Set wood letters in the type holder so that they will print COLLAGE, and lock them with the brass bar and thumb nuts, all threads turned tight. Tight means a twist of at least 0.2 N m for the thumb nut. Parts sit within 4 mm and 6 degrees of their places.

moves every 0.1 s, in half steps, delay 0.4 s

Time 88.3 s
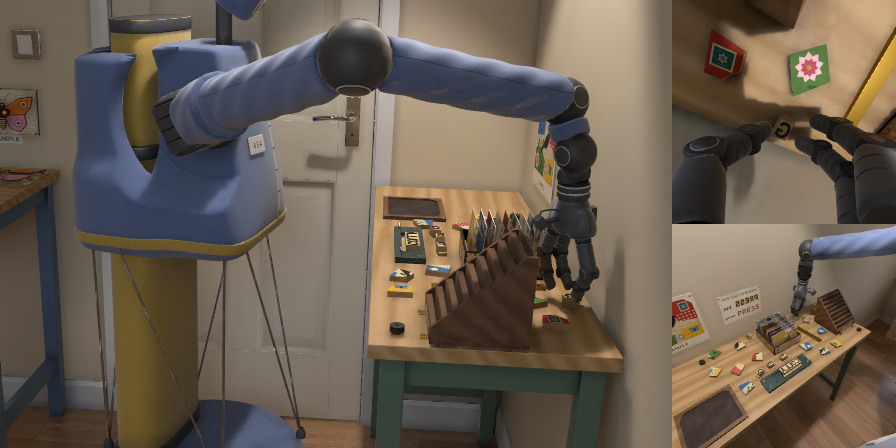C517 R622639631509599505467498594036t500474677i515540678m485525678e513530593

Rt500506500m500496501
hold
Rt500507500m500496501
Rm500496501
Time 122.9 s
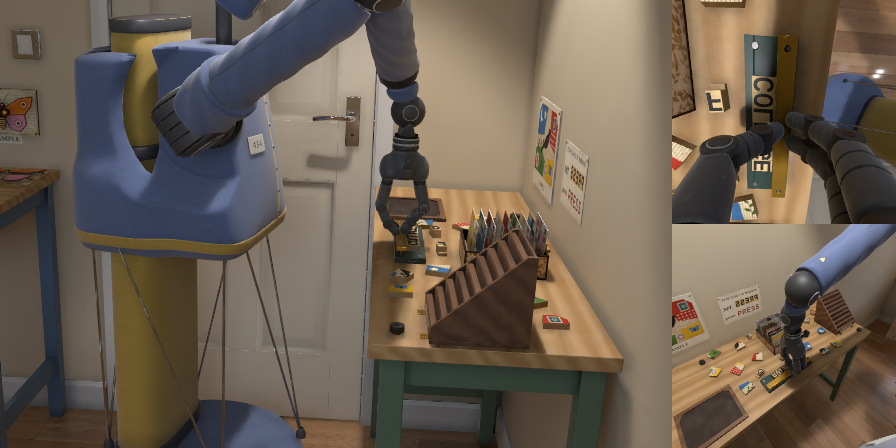C517 R546636716499600498400499505000t500489676i515511679m485512678e523498624

R499492502t500496498i500505498m500505499
R499490502t500484500i500514499m500514500
R497488503t500482501i500516500m500515501
R497486503t500486502i500512501m500511502
R498468499t500495501i500505501
R499452489500496500500e461474481
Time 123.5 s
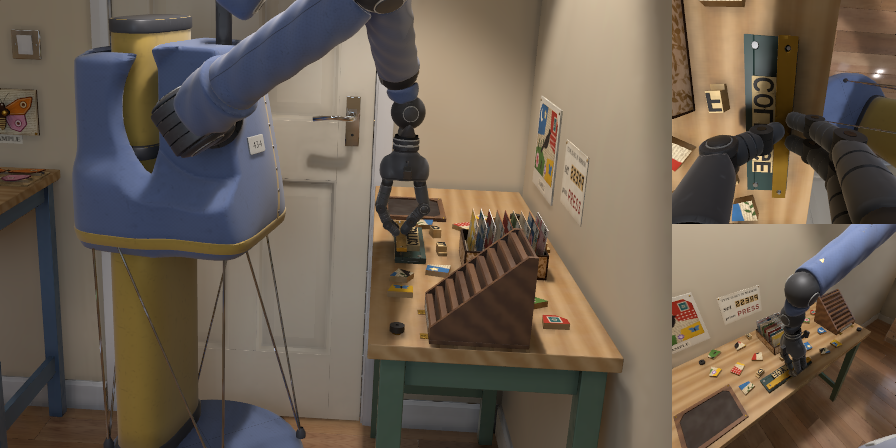C517 R547636716499600498400499505001t500489675i515512678m485512677e523498624

R494454451500482500500e437480451
R491464410500468500500t500501500i500499500e418496417
R490480386502462501500e409512403
R492490380500460500500e409522405
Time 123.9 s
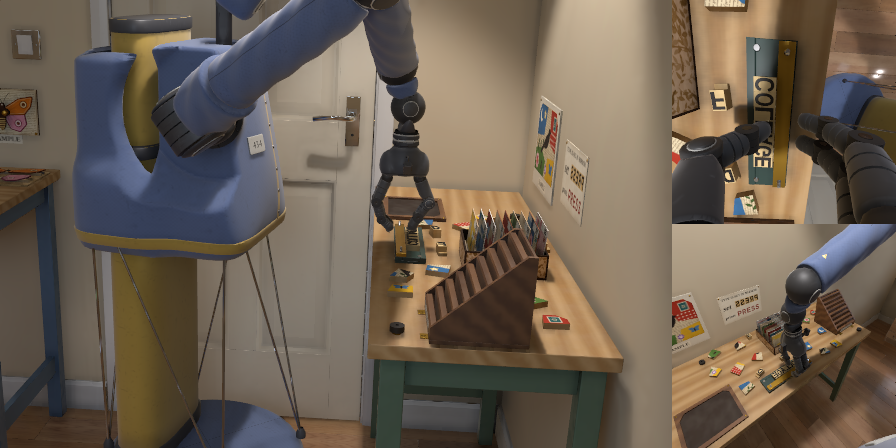C517 R547632715499600498400499505032t500472676i515526678m485526678e520496623

R491498382500458500500e410528414
R490500383499458502500
R491500382497458500500
R491502382497458500500e413540429
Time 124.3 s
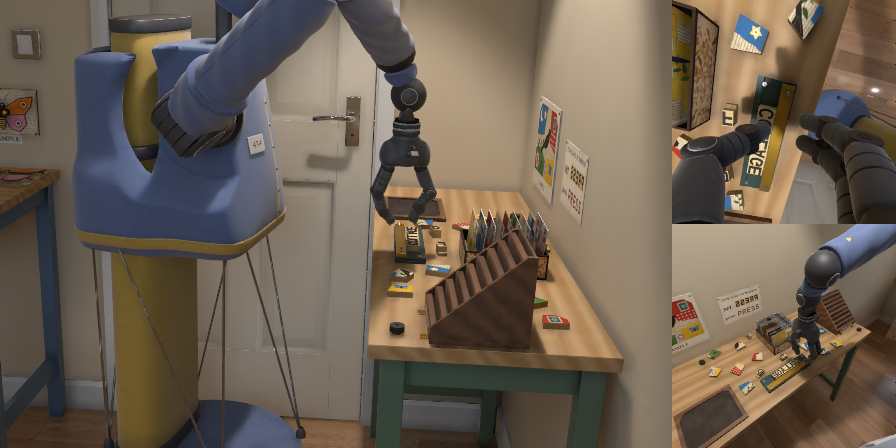C517 R545625698499600499401499485032t500472677i515526678m485526678e503494608

R489504380498458499500e408540435
R489502380498460499500e409542441
R491502379497458500500e414544448
R491502379497458500500e417546453
